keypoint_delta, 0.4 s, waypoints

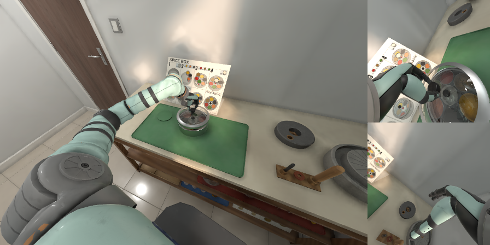R 368 32 247, 0 100 0, 53 0 85, 81, tips 13 -10 103, 18 89 104, 3 90 105. L 25 435 501, 0 100 0, -80 0 -60, 12, tips 13 -22 104, 13 -55 105, 5 -38 53. Base. Head 32 42. Camera 569, -4 73 68, 100 6 0

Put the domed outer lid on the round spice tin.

R500500500 L501521499509500507490500492t501484495i502515495m500500500 B500500500
